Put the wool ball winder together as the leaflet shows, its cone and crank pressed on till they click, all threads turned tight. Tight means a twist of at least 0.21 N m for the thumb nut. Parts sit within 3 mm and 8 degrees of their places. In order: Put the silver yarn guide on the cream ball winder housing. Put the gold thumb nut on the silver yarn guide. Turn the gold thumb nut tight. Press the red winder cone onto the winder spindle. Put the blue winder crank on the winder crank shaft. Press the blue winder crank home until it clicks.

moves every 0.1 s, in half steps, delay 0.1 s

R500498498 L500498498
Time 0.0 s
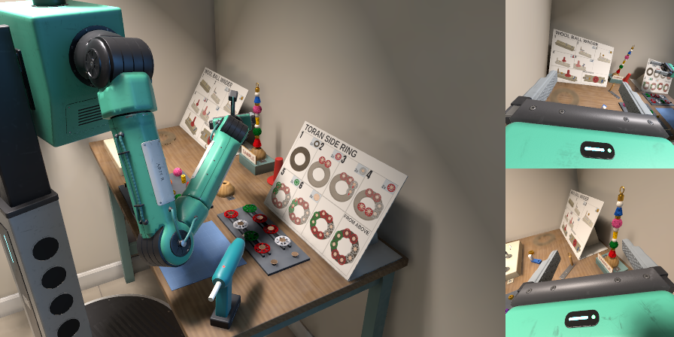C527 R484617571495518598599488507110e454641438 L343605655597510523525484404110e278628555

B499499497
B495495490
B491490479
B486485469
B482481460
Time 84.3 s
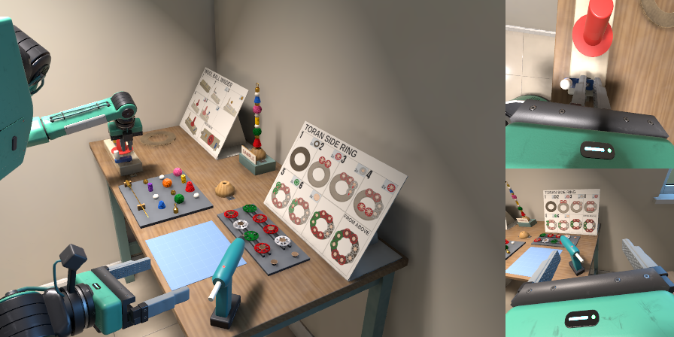C527 R466616385574518565567488427110e343641326 L383662606481591538589500545013e315621537

L498518498
L498506498
hold
hold
hold
L498504500
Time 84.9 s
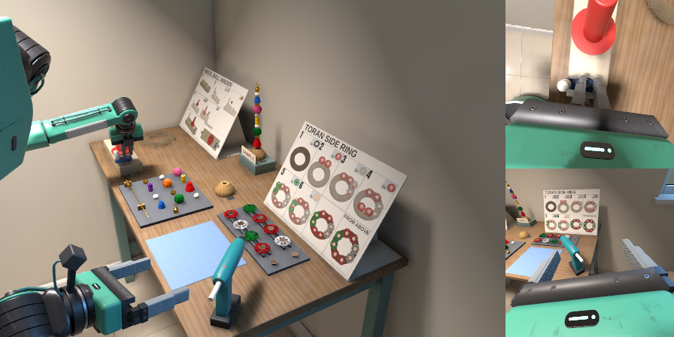C527 R466616385574518565567488427110e343641326 L383666606481591538590500545013e316622535

L498508500
L500512498
L500514498
L500518498
L500520498
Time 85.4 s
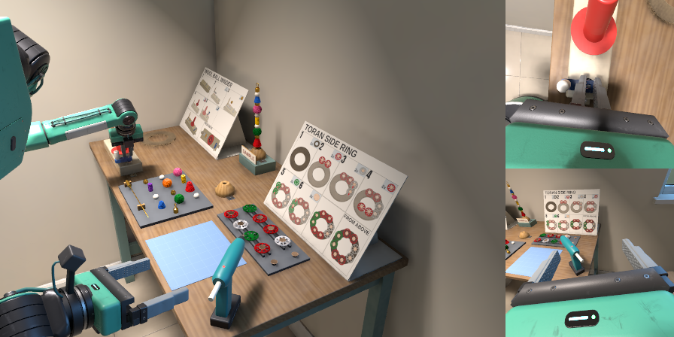C527 R466616384574518565567488427110e343641326 L383667606481590539590500545013e316623535

L500522498
L500524498
L500524498
hold
hold
L505492491
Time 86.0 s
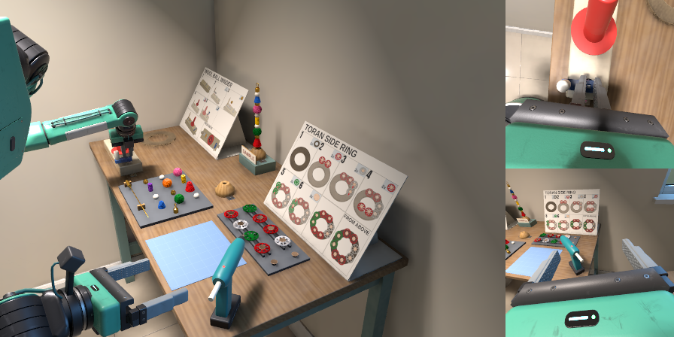C527 R466617384574518565567488427110e343641326 L383667606480590539590500545013e316623535

L509474479496502497513
L514440476498512498500
L512410473500526498530e478472513
L509396483500542500500e467456519
L507400495500552500512e458444524
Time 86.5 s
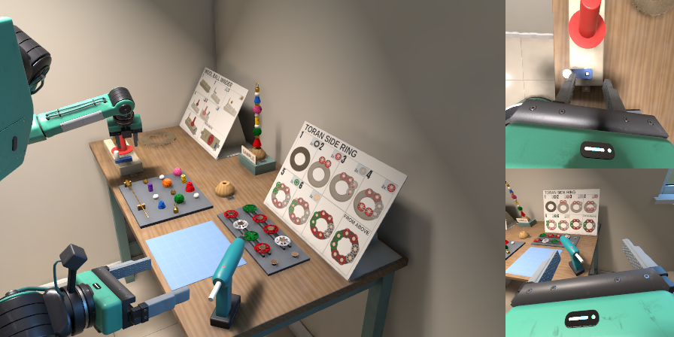C527 R466616385574518565567488427110e343641326 L386650600489591541596500527054e311617538

L504412503500556500500e456440522
L501428504500554500500e460450512
L501448504500540500500e480480499
L502466502500528500500e498508490
L500484500500514500500e502512488
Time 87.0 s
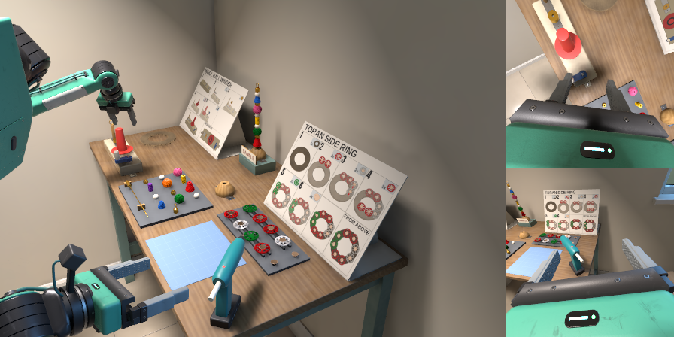C527 R466616385574518565567488427110e343641326 L387632601507591542599500484059e303608540

hold
hold
hold
hold
hold
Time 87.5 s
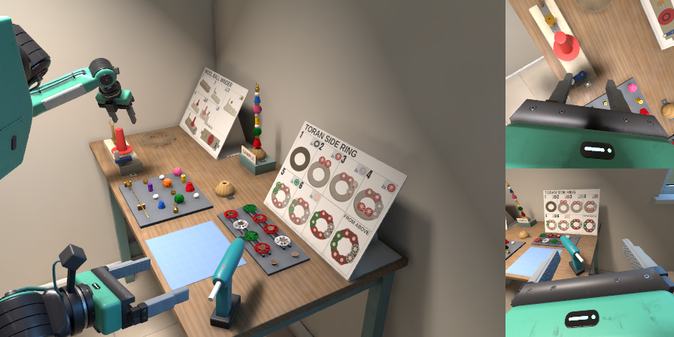C527 R466616385574518565567488427110e343641326 L387632601507591542598500483059e304609539

hold
hold
hold
hold
hold
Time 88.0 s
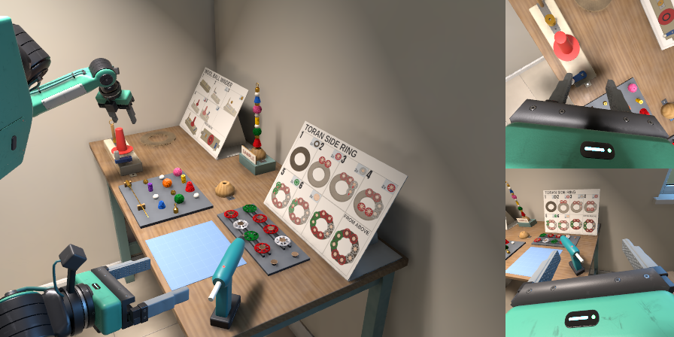C527 R466616385574518565567488427110e343641326 L387632601507591542599500483059e304609539

done
